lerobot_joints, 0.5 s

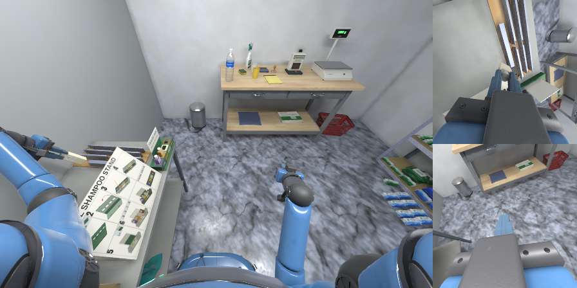R joints 12 -12 140 0 -71 0, 495 -304 1030, 83 -18 -53, -21 -98 0, 0. L joints 56 56 62 21 -104 11, 516 724 1079, 41 -2 -91, 79 -50 36, 18. Torso joints 676. Base. Camera 110 2 1601, 68 1 -74, 1 -100 0
{"right_j1.pos": 12.1, "right_j2.pos": -11.5, "right_j3.pos": 140.4, "right_j4.pos": -0.1, "right_j5.pos": -70.7, "right_j6.pos": 0.3, "right_grip.pos": 0, "left_j1.pos": 56.0, "left_j2.pos": 55.8, "left_j3.pos": 62.4, "left_j4.pos": 21.1, "left_j5.pos": -104.1, "left_j6.pos": 11.3, "left_grip.pos": 19, "t1.pos": 675.8, "forward.pos": 0.0, "left.pos": 0.0, "turn_left.pos": 0.0}

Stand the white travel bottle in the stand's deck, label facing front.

{"right_j1.pos": 12.1, "right_j2.pos": -11.6, "right_j3.pos": 140.5, "right_j4.pos": -0.1, "right_j5.pos": -70.7, "right_j6.pos": 0.2, "right_grip.pos": 0, "left_j1.pos": 42.4, "left_j2.pos": 43.7, "left_j3.pos": 88.0, "left_j4.pos": 5.3, "left_j5.pos": -98.9, "left_j6.pos": 53.8, "left_grip.pos": 15, "t1.pos": 675.8, "forward.pos": -0.1, "left.pos": 0.0, "turn_left.pos": 0.0}
